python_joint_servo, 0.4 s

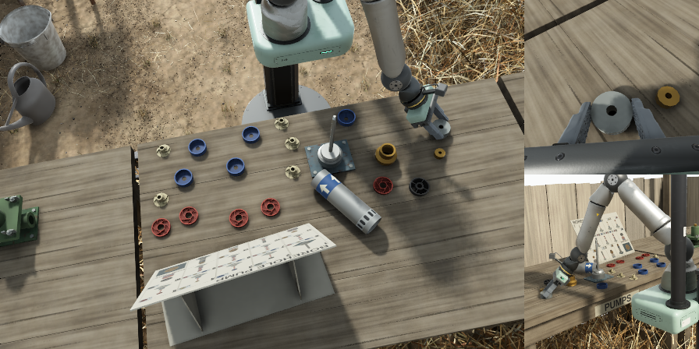R joints -25 37 8 120 138 23 17, 496 360 24, 38 60 -71, 85 -53 0, 51. Torso joints 465. Base. Camera 1102 -170 1124, -45 1 -89, 17 98 -8
arm.servo_j([-0.434, 0.646, 0.133, 2.091, 2.406, 0.402, 0.294])
arm.gripper.move(0.051)
torso.move(0.465)
base.move(0.000, 0.000, 0.000)

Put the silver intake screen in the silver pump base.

arm.servo_j([-0.387, 0.599, 0.171, 2.107, 2.346, 0.371, 0.340])
arm.gripper.move(0.034)
